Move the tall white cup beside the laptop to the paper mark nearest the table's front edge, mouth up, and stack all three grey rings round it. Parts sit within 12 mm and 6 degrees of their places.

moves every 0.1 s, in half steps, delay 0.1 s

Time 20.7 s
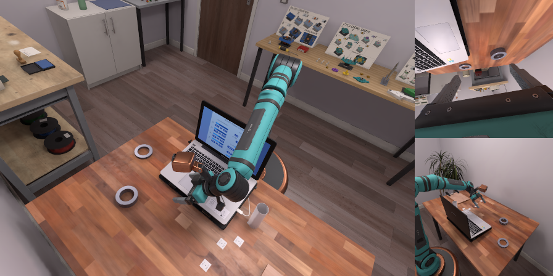C545 R494688362433567533457501410110

R375554510500498500500
R377556509
R379556509500496502500
R383558509498498502500
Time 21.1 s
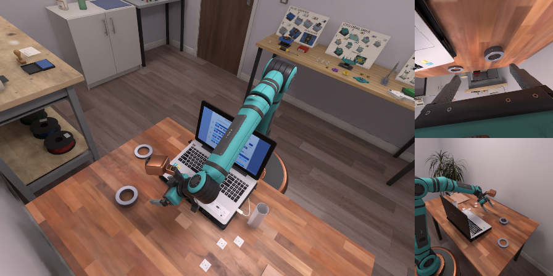C545 R473698363434567532457501410110

R390556510
R406552510
R424544508
R444536506
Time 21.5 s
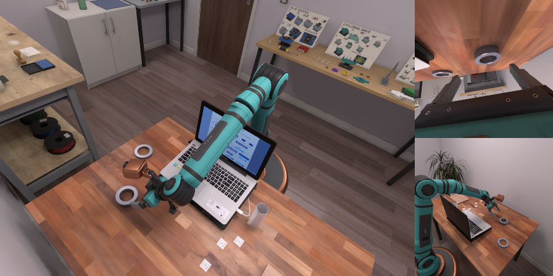C545 R453707365433567532457500409110

R464526506
R482516504
hold
hold
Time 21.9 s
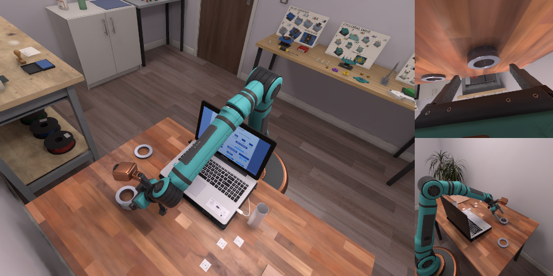C545 R445713366433567532458500409110

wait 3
R502498500
R504498499
hold
hold
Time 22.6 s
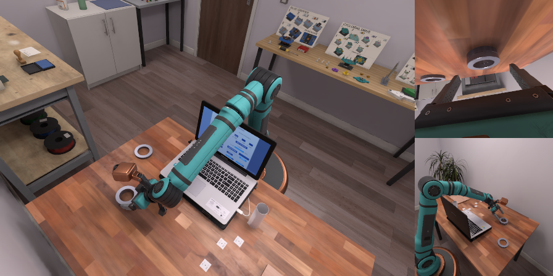C545 R445713366433567531458500409110

hold
R496504503
R488512509
R472526514
R461534520
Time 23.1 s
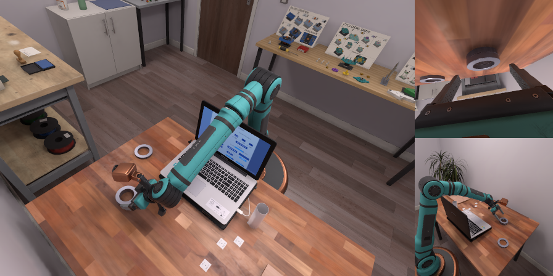C545 R444715366433567531458500409110

R461536520
R467532517
R476522513
R486514509
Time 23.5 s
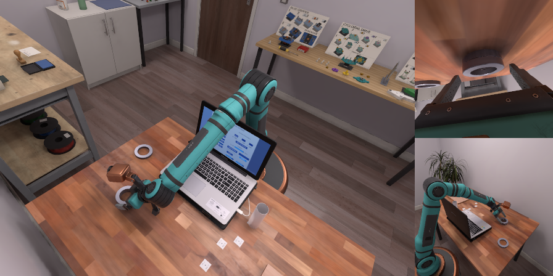C545 R437721369433567531458500409110

hold
R498500502
hold
R502498500500500500472
